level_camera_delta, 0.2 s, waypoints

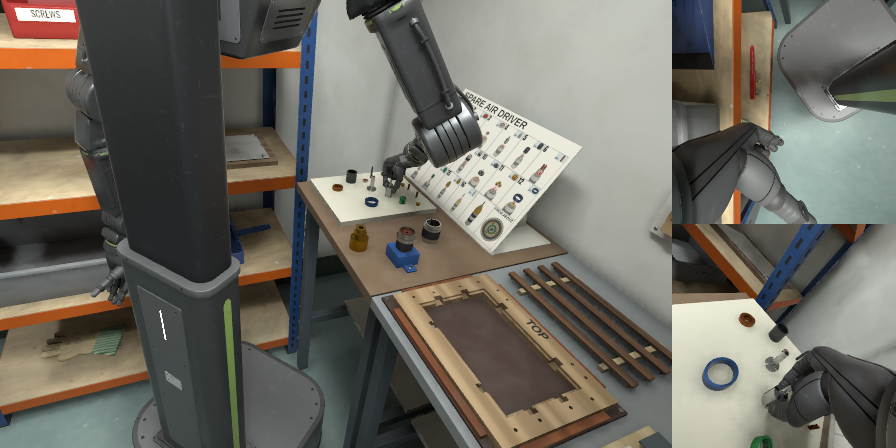R 199 532 1011, 0 100 0, -53 0 85, 7, tips 13 26 104, 13 55 105, 6 37 59, -8 34 53, -17 33 48. L -480 750 745, -36 58 -73, -12 -81 -58, 81, tips 13 10 103, 18 -89 104, 3 -90 105, -11 -90 102, -24 -88 86. Base. Camera 1375, 5 55 83, 100 -9 0

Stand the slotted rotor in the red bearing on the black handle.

R500488499500500500493t501513496i502487496m500500498r500500498l501500499 Lt500500500i500500500m500500500l500500500 B500500500
